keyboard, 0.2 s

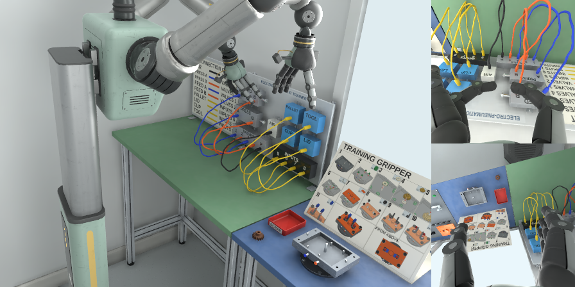R 264 370 1166, 0 100 0, -48 0 88, 126, tips 0 -75 145, 23 74 147, 0 74 147, -23 74 147. L 130 509 1566, 32 93 18, -59 5 80, 22, tips 0 21 130, 23 -103 129, 0 -18 130, -23 -101 130. Base. Camera 1707, 3 42 91, 100 -6 0

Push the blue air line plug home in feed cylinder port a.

L> a10 f10 w38 k3 j2 x4 thumb 0 -1 -1 index 0 1 1 middle 0 2 -1
